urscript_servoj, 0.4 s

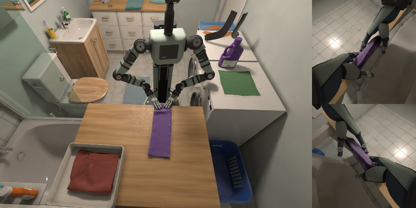R joints 28 49 72 117 -67 22 -149, 386 -115 781, 57 22 -80, 74 28 60, 73, tips 18 34 104, 21 116 87, 4 124 91, -14 117 86. L joints 34 33 74 110 -52 26 -148, 390 -26 782, 49 -37 -79, -63 48 -61, 79, tips 17 -28 107, 21 -116 87, 3 -124 91, -14 -118 86. Torso joints 739. Base. Camera 1093 -201 1821, -58 6 -81, 10 99 0
servoj([0.4958, 0.8588, 1.2610, 2.0430, -1.1739, 0.3898, -2.6024]) # right
rq_move(23) # right
set_thumb([0.018, 0.034, 0.104]) # right
set_index([0.021, 0.116, 0.087]) # right
set_middle([0.004, 0.124, 0.091]) # right
set_ring([-0.014, 0.117, 0.086]) # right
servoj([0.5952, 0.5805, 1.2920, 1.9135, -0.9018, 0.4535, -2.5860]) # left
rq_move(4) # left
set_thumb([0.017, -0.028, 0.107]) # left
set_index([0.021, -0.116, 0.087]) # left
set_middle([0.003, -0.124, 0.091]) # left
set_ring([-0.014, -0.118, 0.086]) # left
set_torso([0.739])
set_base([0.000, 0.000, 0.0000])

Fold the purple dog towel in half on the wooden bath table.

servoj([0.5135, 0.8637, 1.2647, 2.0453, -1.1587, 0.4022, -2.5901]) # right
set_index([0.021, 0.117, 0.085]) # right
set_middle([0.004, 0.123, 0.091]) # right
set_ring([-0.014, 0.117, 0.087]) # right
servoj([0.6150, 0.5845, 1.2969, 1.9265, -0.8877, 0.4709, -2.5763]) # left
rq_move(3) # left
set_index([0.021, -0.117, 0.086]) # left
set_middle([0.003, -0.123, 0.091]) # left
set_ring([-0.014, -0.117, 0.087]) # left
set_base([0.000, 0.000, -0.0001])
